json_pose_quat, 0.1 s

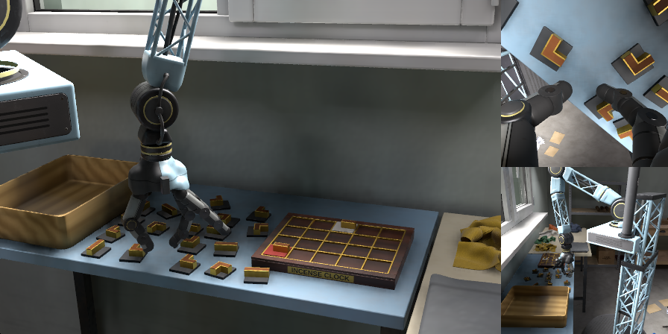R 388 165 50, -3 1 -100, 99 -16 -3, 31, tips 0 -29 176, 30 125 157, 0 26 178, -30 125 157. Camera -61 -992 624, 47 82 -33, 86 -51 -3
{"arm": {"position": [0.388, 0.165, 0.050], "rotation": [0.012, -0.761, -0.649, 0.007], "gripper": 0.031, "thumb": [0.000, -0.029, 0.176], "index": [0.030, 0.125, 0.157], "middle": [0.000, 0.026, 0.178], "ring": [-0.030, 0.125, 0.157]}}

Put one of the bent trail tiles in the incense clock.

{"arm": {"position": [0.390, 0.162, 0.064], "rotation": [0.014, -0.689, -0.725, -0.001], "gripper": 0.032, "thumb": [0.000, -0.028, 0.176], "index": [0.030, 0.125, 0.156], "middle": [0.000, 0.027, 0.179], "ring": [-0.030, 0.125, 0.156]}}
